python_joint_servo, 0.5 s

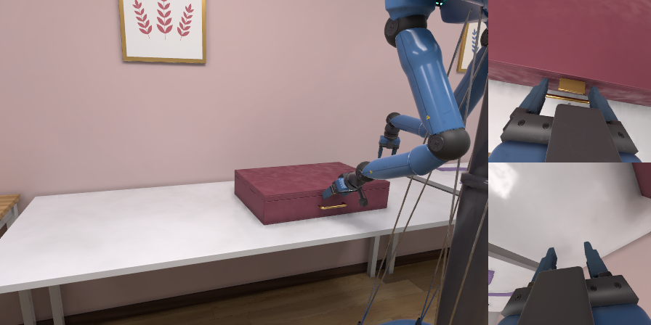R joints 7 20 74 -6 -80 -150, 606 -304 166, 23 -13 -96, 59 80 3, 55. L joints 2 -38 105 8 -17 -9, 338 216 111, 77 -1 -64, -1 -100 0, 80. Torso joints 837. Base. Camera -719 1031 566, 90 -35 -25, -36 -93 2
right.servo_j([0.125, 0.349, 1.299, -0.104, -1.397, -2.620])
right.gripper.move(0.055)
left.servo_j([0.035, -0.656, 1.830, 0.134, -0.302, -0.156])
left.gripper.move(0.080)
torso.move(0.837)
base.move(0.000, 0.000, 0.000)

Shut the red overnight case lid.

right.servo_j([0.125, 0.348, 1.301, -0.104, -1.398, -2.620])
left.servo_j([0.018, -0.704, 1.901, 0.070, -0.319, -0.088])
left.gripper.move(0.086)
base.move(0.000, 0.000, -0.001)
